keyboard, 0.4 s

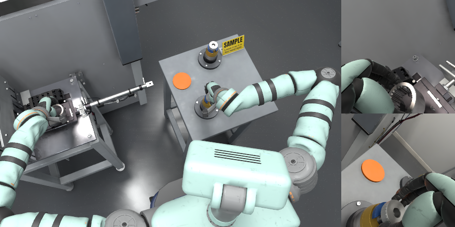R 165 1035 415, 1 100 -1, -25 1 97, 34, tips 13 15 104, 18 62 106, 3 61 106. L -394 1004 348, 15 99 6, 36 0 -93, 43, tips 13 -9 105, 18 -65 105, 3 -65 105. Base. Camera 1155, 1 95 32, 100 -1 0

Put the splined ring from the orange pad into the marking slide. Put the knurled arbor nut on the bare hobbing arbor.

R> d2 s2 q46 z7 index 0 4 0 middle 1 3 -1 L> x15
